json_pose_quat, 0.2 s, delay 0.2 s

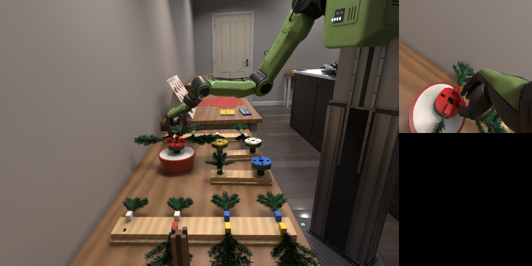R 557 -387 868, 2 -5 -100, 83 -56 5, 24, tips 15 27 124, 24 66 126, 6 66 126, -10 40 66. Base. Camera 879 449 1170, -43 -84 -32, -88 47 -5
{"arm": {"position": [0.557, -0.387, 0.868], "rotation": [0.028, 0.882, 0.469, -0.004], "gripper": 0.024, "thumb": [0.015, 0.027, 0.124], "index": [0.024, 0.066, 0.126], "middle": [0.006, 0.066, 0.126], "ring": [-0.010, 0.040, 0.066]}, "base": [0.000, 0.000, 0.000]}

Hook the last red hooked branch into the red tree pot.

{"arm": {"position": [0.547, -0.418, 0.897], "rotation": [0.029, 0.912, 0.409, -0.010], "gripper": 0.026, "thumb": [0.015, 0.026, 0.124], "index": [0.024, 0.067, 0.126], "middle": [0.006, 0.067, 0.126], "ring": [-0.010, 0.040, 0.065]}}
